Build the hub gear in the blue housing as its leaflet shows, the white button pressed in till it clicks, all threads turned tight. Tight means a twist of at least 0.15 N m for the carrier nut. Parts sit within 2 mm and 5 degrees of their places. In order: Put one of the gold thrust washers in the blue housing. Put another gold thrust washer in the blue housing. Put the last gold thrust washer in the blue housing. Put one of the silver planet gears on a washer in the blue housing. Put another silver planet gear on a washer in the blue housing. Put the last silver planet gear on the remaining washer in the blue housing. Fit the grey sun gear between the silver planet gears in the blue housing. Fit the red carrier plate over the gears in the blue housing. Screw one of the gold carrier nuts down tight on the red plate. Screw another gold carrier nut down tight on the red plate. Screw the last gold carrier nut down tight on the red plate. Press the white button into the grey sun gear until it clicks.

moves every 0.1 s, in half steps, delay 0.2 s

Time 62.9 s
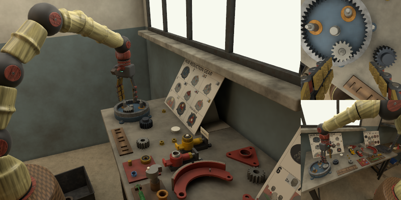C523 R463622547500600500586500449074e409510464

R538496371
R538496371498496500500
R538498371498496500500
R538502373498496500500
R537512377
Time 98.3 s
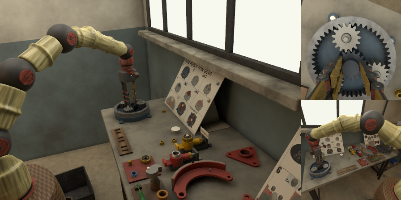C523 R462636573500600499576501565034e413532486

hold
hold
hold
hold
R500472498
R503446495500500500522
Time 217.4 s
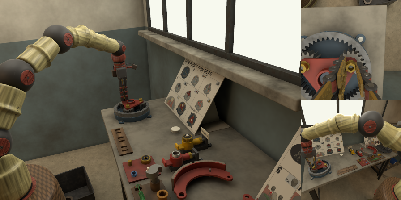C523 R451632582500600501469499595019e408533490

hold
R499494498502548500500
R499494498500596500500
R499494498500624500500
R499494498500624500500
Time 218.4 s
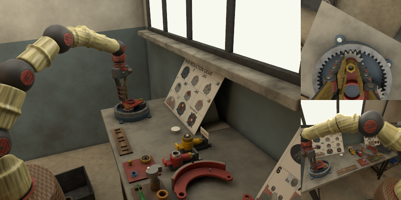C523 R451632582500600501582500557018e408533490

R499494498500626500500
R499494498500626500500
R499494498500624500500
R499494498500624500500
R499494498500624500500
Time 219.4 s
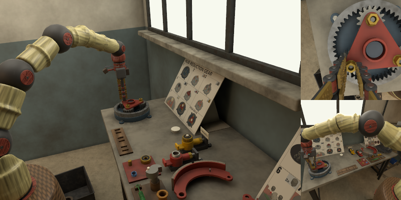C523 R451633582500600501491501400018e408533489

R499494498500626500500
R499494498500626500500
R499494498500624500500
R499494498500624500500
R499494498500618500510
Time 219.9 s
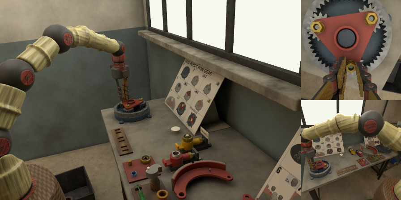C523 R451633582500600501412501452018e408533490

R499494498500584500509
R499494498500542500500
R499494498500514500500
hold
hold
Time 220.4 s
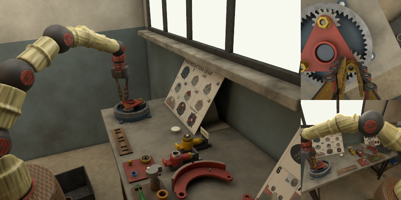C523 R451632583500600501402500521022e408533490

hold
hold
hold
hold
R499492496500452500500
R499488496500404500500
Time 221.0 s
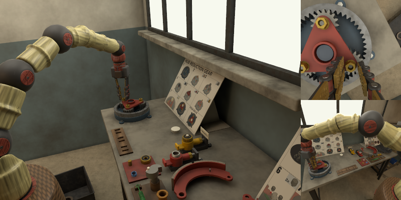C523 R451632583500600501402500521027e408533490

R499484496500376500500
R499486496500374500500
R499490496500374500500
R501494496500376502500
R501496496500376502500
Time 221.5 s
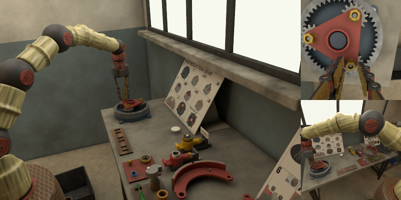C523 R451630582500600501420501440027e408532489

R501496496502374500500
R499496496502374500500
R499494496500376500500
R500496498500376500500
R500498498500374500500
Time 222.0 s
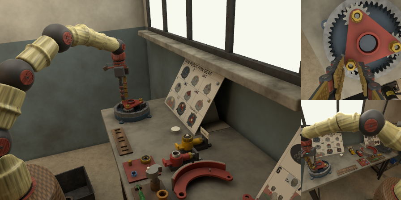C523 R451630582500600501515501401027e408532489

R499498496500374500500
R499496496502374500500
R499494496502376500500
R501494496500376500500
R500496498500374498500
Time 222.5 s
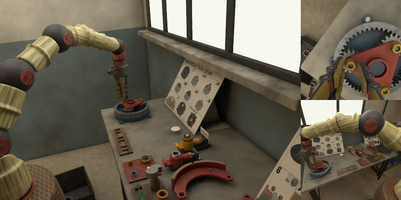C523 R451630582500600501595501468027e408532489

R499498498500374500500
R499496498500374500500
R499496498502376500500
R499500498502376500500
R499504496500376500500
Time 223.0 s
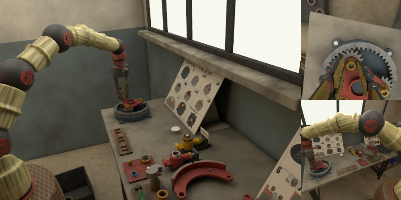C523 R451630582500600501573500569027e408532489

R501504496500374500500
R500506498500380500481
R499502496502416500500
R499500496502458500500
hold
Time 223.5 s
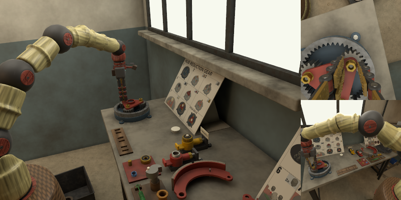C523 R451632582500600500477499597027e408533490

R500496498500496500500
hold
hold
hold
hold
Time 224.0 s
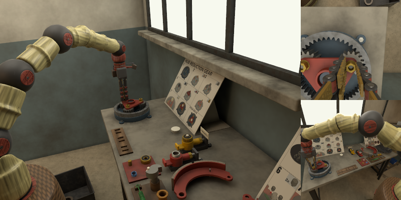C523 R451632582500600501466499594018e408533490

R499496496500550500500
R499496496500598500500
R499496496500624500500
R499496496498624500500
R501496496498624500500
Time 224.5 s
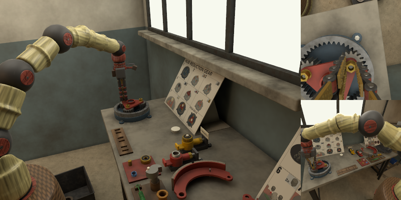C523 R451632582500600501508499600018e408533489

R501496496498626500500
R499496496500626500500
R499496496500626500500
R499496496500624500500
R499496496500626500500
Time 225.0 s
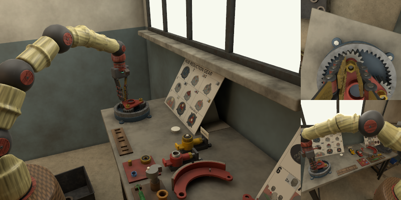C523 R451632582500600501592499539018e408533489

R499496496500626502500
R499496496500626502500
R499496496500624502500
R499496496500624500500
R499496496500626502500
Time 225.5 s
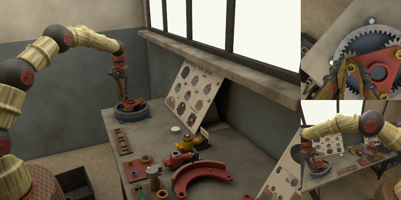C523 R451632582500600501578501437018e408533489

R499496496500626502500
R499496496500626500500
R499496496500626500500
R499496496500626500500
R499496496500624500500
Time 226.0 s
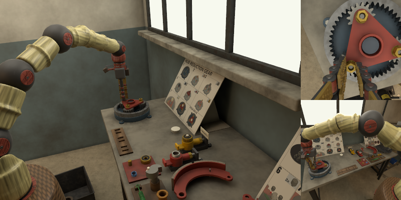C523 R451633582500600501480501402018e408533489

R499496496500624502500
R499496496500626502500
R499496496500626502500
R499496498500618500510
R499496498500584500509
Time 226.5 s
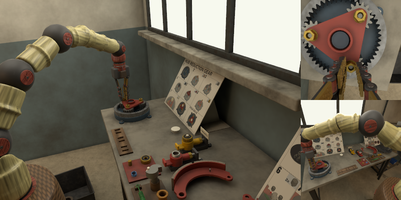C523 R451633582500600502404501472018e408533489

R499496498500544502500
hold
hold
hold
hold
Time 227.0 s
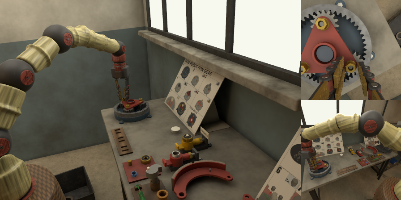C523 R451633582500600501402499522027e408533490

hold
R501490496500452500500
R501486496500402498500
R501484496500376498500
R499486498500374500500
R499488498500374500500
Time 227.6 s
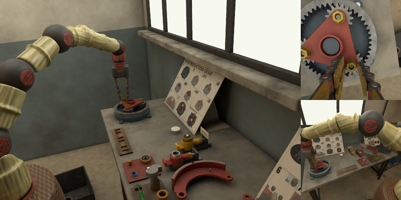C523 R451631582500600501405501469027e408532489

R500492498500374500500
R499496496500374500500
R499496496500372500500
R499496496500372500500
R499496498500374500500
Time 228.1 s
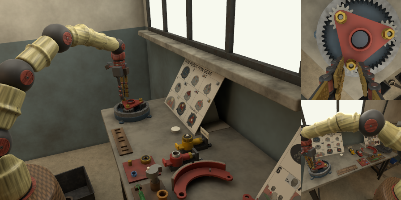C523 R451630582500600501484501401027e408532489

R500496498500374500500
R500496498500374500500
R501496496500374500500
R499496496500374500500
R499496496498372500500
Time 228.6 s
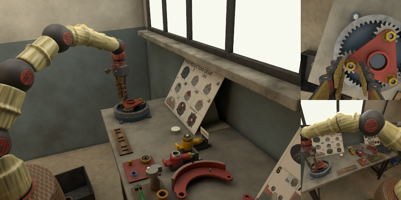C523 R451630582500600501581500441027e408532489

R499496498500372500500
R499496498500374500500
R499498496500374500500
R499496496500374500500
R499498498500374500500
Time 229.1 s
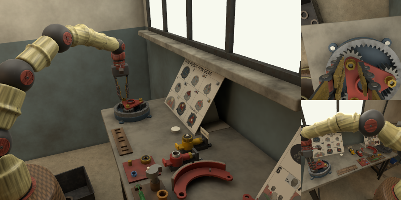C523 R451630582500600501589499545027e408532489

R500500498500374500500
R500504498500372500500
R501506496500372500500
R499508496500380500481
R499504496500416500500
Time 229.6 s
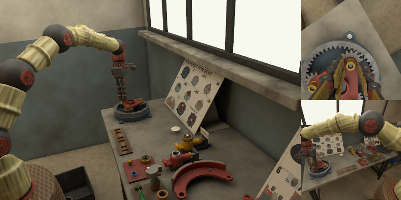C523 R451631582500600501500499600027e408533490

R499502498500458500500
R500496498500486500500
hold
hold
hold
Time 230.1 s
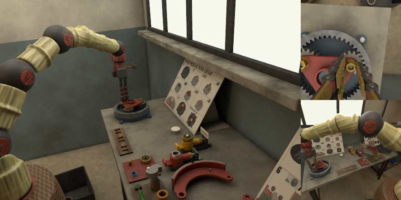C523 R451633582501600500461500592019e408533490

hold
hold
R499494496502548500500
R499496496502596500500
R499496496500622500500
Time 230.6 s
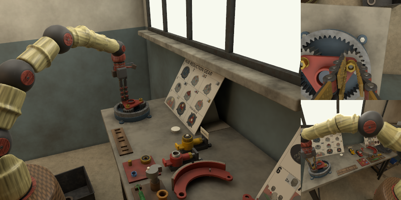C523 R451633582500600501481499598018e408533490

R499496498500624498500
R499496498500624498500
R499496498500624498500
R500496498502624500500
R500496498502624500500
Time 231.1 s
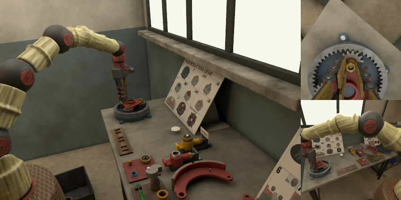C523 R451633582501600500570499572018e408533490

R500496498502624499500
R500496498500624498500
R500496498500624498500
R500496498500624498500
R500496498500624498500
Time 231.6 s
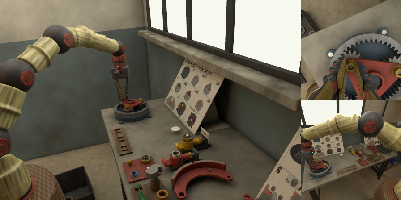C523 R451633582500600500596500473018e408533490

R500496498500624498500
R500496498500624498500
R500496498500618498500
R501494496500592498500
R501494496500560498500
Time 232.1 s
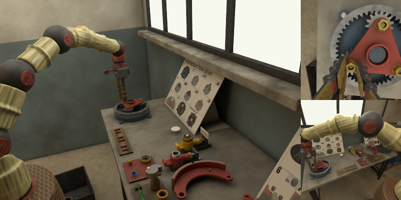C523 R451633582500600501523501403018e408534490

R501494496500542498500
R501494496500538498500
R501494496500538498500
R501494496500538498500
R501494496500540498500
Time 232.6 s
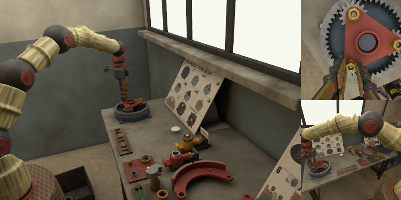C523 R451633582500600501481501402018e408533490

R499496496500498500500
hold
hold
R499496496500496500500
hold
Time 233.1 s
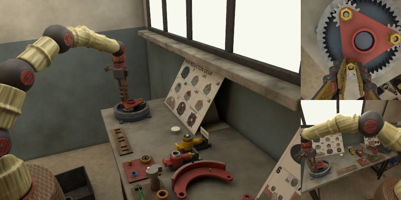C523 R451633582500600501474501403018e408533490

R499496496500498500510
R499496496500498500508
hold
hold
hold
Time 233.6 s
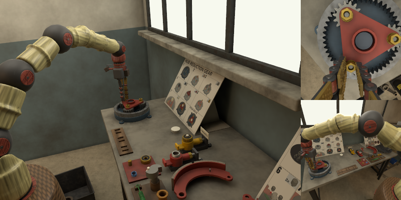C523 R451633582500600501475501403022e408533490

hold
hold
hold
R501472496500500500535
R506448491
R523432475
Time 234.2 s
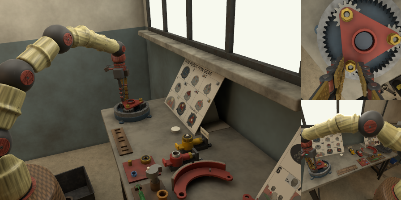C523 R451632582500600501476501403026e408533489

R543442453
R569464429
R587484415
R596498404
R598496403
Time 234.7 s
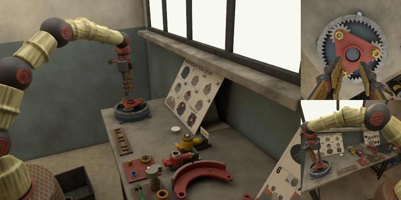C523 R464621570500600501476501403041e412525481

R596496402
R596496402
R596496402
R596496402
R596496402498500500500
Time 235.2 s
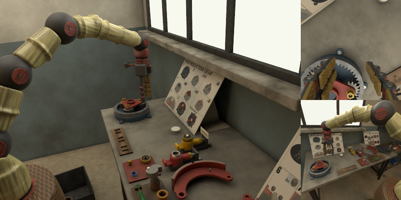C523 R489621546500600501476501403061e423521469

R598500403
R596506404
R588520411
R569544429
R547568450
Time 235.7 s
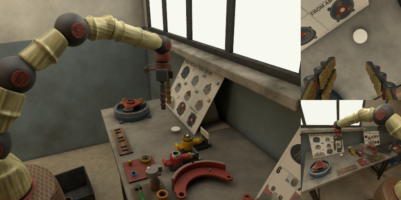C523 R513623522500600501476500403061e434523459

R523574475
R506556491
R497530497
hold
hold
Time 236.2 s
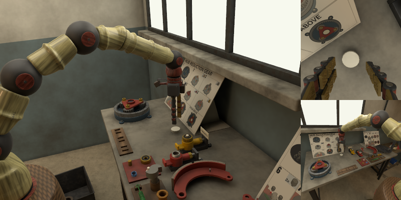C523 R520638516500600500476500403061e440529458

hold
R500498500
R500506500
R500520500
R498536500
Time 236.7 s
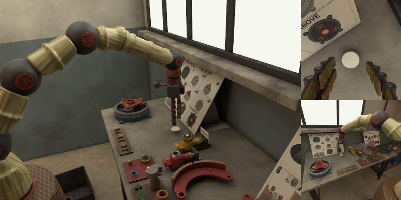C523 R520639516500600500476500403061e440530458

R498546500
R499544498
R499534498
R499518498
hold
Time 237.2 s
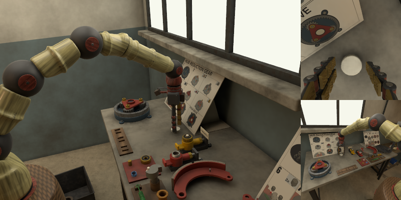C523 R520649516500600500476500403061e442534460

hold
hold
R499496498500500500473
hold
hold
hold
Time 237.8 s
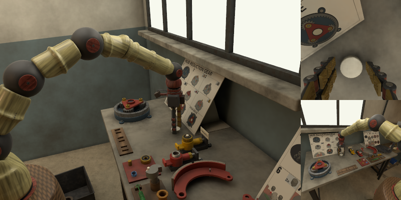C523 R520650516500600500476500403061e443535460

hold
hold
hold
hold
hold
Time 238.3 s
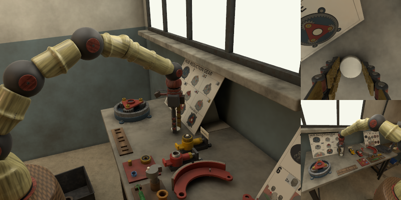C523 R520650516500600500476500403043e443535460

hold
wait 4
R500498500
hold
R498498500
hold
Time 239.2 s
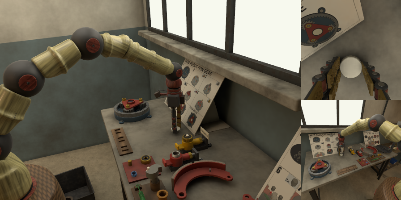C523 R520650516500600500475500403043e443535460

hold
R498476500
R498448500
R500410500
R496390501
